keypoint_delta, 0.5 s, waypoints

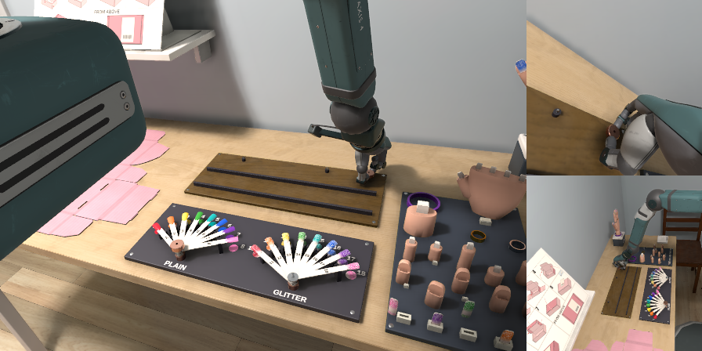R 192 467 646, 0 100 0, 67 0 74, 8, tips 18 30 106, 18 63 107, 6 44 64. Base. Camera 1273, -5 56 83, 100 9 0

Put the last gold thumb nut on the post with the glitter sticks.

R474450459505500507494500494t500503498i501494498m500501499 B500500500
